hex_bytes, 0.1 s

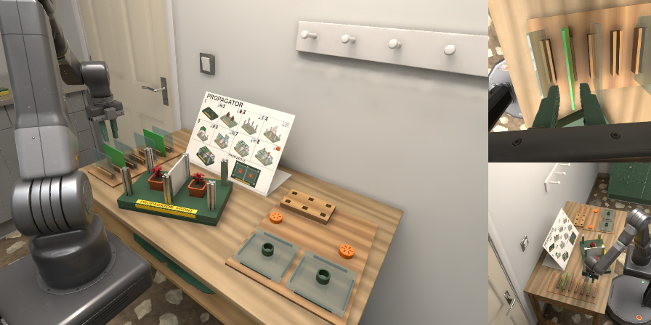R -466 445 934, 1 100 0, 61 0 79, 24. Base. Camera 600, 2 50 87, 100 -4 0

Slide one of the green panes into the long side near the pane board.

8188008227FE8037F3C73800800800
